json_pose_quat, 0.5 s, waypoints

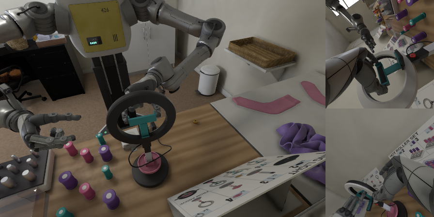R 680 -151 1092, 15 98 -9, 99 -15 0, 40, tips 12 12 134, 16 90 136, 7 47 80, -11 43 71. L 697 34 1072, 98 -13 -13, 13 99 -3, 51, tips 11 -5 134, 16 -96 135, 7 -49 66, -11 -47 59. Base. Camera 1039 -23 1405, -70 26 -66, 37 93 -3
{"right": {"position": [0.680, -0.151, 1.092], "rotation": [0.440, -0.559, -0.480, -0.513], "gripper": 0.040, "thumb": [0.012, 0.012, 0.134], "index": [0.016, 0.090, 0.136], "middle": [0.007, 0.047, 0.080], "ring": [-0.011, 0.043, 0.071]}, "left": {"position": [0.697, 0.034, 1.072], "rotation": [0.658, 0.037, 0.750, -0.055], "gripper": 0.051, "thumb": [0.011, -0.005, 0.134], "index": [0.016, -0.096, 0.135], "middle": [0.007, -0.049, 0.066], "ring": [-0.011, -0.047, 0.059]}, "base": [0.000, 0.000, 0.000]}

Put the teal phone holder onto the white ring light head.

{"right": {"position": [0.680, -0.152, 1.092], "thumb": [0.013, 0.013, 0.134], "index": [0.016, 0.089, 0.136], "ring": [-0.011, 0.044, 0.071]}, "left": {"position": [0.696, 0.035, 1.072], "rotation": [0.657, 0.037, 0.751, -0.055], "gripper": 0.034, "thumb": [0.013, -0.026, 0.132], "index": [0.017, -0.076, 0.133], "middle": [0.007, -0.048, 0.068], "ring": [-0.011, -0.046, 0.061]}}
